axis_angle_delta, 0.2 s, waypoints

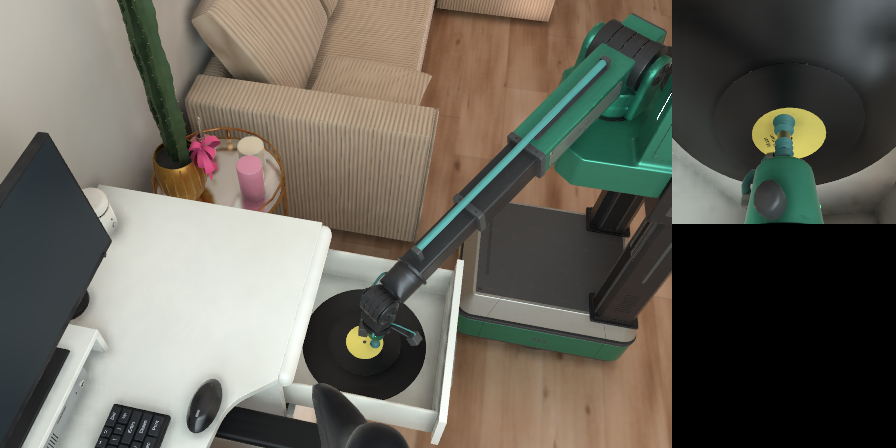R 501 596 572, 0 0 -100, 0 100 0, 0. Camera 453 1276 1949, 12 -59 -80, -98 -21 0

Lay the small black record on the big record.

position: 0.1 0.0 -0.4
